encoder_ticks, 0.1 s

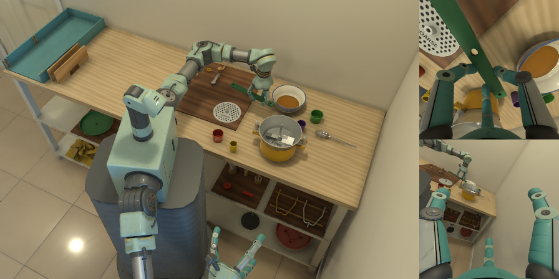R joints 22 61 30 108 -76 98 -148, 379 -343 397, 37 92 -10, 93 -37 -3, 142, tips 0 -82 147, 71 41 147, -71 41 147. L joints 68 77 -61 95 -135 121 39, 421 516 109, 0 0 -100, 45 89 0, 38, tips 0 17 148, 26 -18 146, -24 -21 146. Torso joints 354. Base. Camera 358 -790 1421, -9 62 -78, 99 12 -2
2301,2742,2392,3274,1181,3161,363,142,0,-82,147,71,41,147,-71,41,147,2821,2924,1353,3132,506,3422,2490,38,0,17,148,26,-18,146,-24,-21,146,354,0,0,2048

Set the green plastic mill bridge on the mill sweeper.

2301,2742,2391,3273,1181,3161,363,142,0,-82,147,71,41,147,-71,41,147,2936,2841,1329,3128,433,3571,2507,23,0,4,142,23,-8,144,-25,-16,146,354,0,0,2048
